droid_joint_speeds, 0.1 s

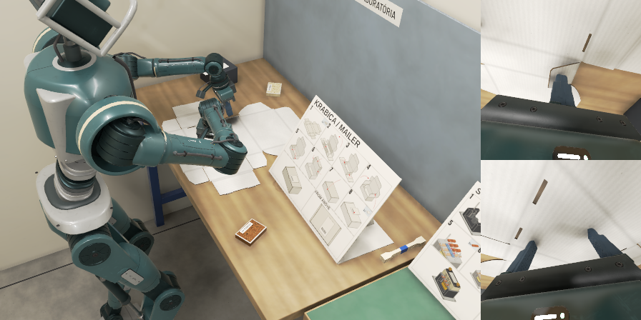R joints 60 3 -90 76 51 -67 35, 455 97 17, 22 20 -95, -68 73 0, 100. L joints 45 31 -48 78 48 -81 24, 564 214 53, 23 -8 -97, 14 99 -5, 0. Torso joints 428. Base. Camera -173 -1137 1136, 38 66 -65, 87 -50 1

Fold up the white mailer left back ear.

[0.00, 0.00, 0.00, 0.01, 0.00, 0.00, 0.00, 0.09, -0.09, -0.16, -0.08, -0.25, -0.13, 0.23, -0.02, 1.00, 0.000, 0.000, 0.000, 0.00]
